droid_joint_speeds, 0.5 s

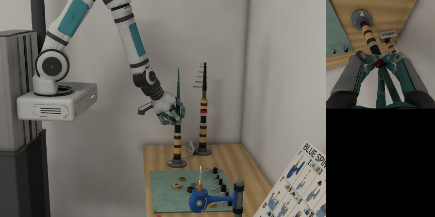R joints -17 22 140 132 27 -159, 489 220 197, 44 48 -75, 51 56 66, 28, tips 0 -19 146, 19 -3 146, 14 15 146, -13 22 148, -21 -7 147. Torso joints 744. Camera 629 -1504 681, -11 96 -25, 99 11 1

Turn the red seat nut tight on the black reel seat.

[0.27, 0.16, -0.34, -1.53, 0.34, 0.56, 0.73, 0.000, -0.020, 0.001, 0.021, -0.010, 0.001, 0.010, 0.017, 0.001, -0.012, 0.012, -0.001, -0.016, -0.005, 0.001, 0.000]
